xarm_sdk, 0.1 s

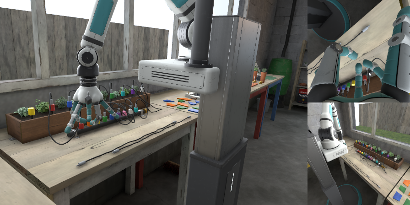R 308 324 143, 0 0 -100, 100 -1 0, 21, tips 0 -19 133, 111 -36 131, 11 15 132, -11 15 133, -111 -36 131. Base. Camera -383 826 455, 59 -77 -25, -78 -62 5
arm.set_servo_cartesian([307.5, 324.2, 143.4, 179.7, 0.1, 89.2])
arm.set_gripper_position(115)
arm.move_thumb(0.0, -18.6, 132.7)
arm.move_index(111.1, -35.7, 130.9)
arm.move_middle(10.7, 15.4, 132.3)
arm.move_ring(-11.2, 15.0, 132.9)
arm.move_little(-110.7, -35.7, 131.2)
base.move(0.0, 0.0, 0.0)

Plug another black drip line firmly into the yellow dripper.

arm.set_servo_cartesian([292.0, 349.3, 105.5, 179.9, -0.4, 89.2])
arm.set_gripper_position(118)
arm.move_thumb(0.0, -19.1, 132.7)
arm.move_index(113.3, -36.7, 128.6)
arm.move_middle(11.4, 15.8, 132.8)
arm.move_ring(-11.2, 15.1, 132.8)
arm.move_little(-113.3, -36.9, 128.4)
base.move(-0.1, 0.0, 0.0)
